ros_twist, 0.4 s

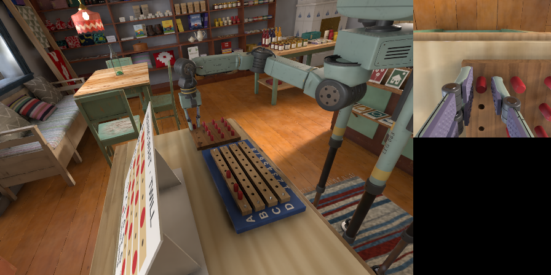R 754 -107 52, 0 0 -100, -95 -33 0, 23. Base. Camera 604 661 472, 11 -83 -54, -99 -6 -11

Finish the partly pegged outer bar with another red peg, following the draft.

twist: {linear: {x: -0.002, y: 0.001, z: -0.001}, angular: {x: 0.00, y: 0.00, z: 0.00}}
gripper: {position: 0.000}
cmd_vel: {linear: {x: 0.000, y: 0.000}, angular: {z: 0.000}}
